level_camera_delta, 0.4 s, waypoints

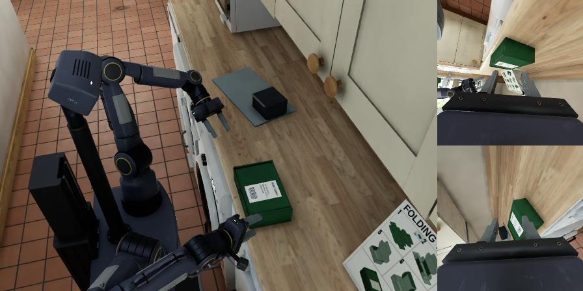R 61 992 681, 67 41 62, -30 91 -28, 50. L -37 999 1111, 48 58 -66, 81 0 59, 50. Base. Camera 1164, -3 69 72, 100 5 0

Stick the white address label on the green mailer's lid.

done
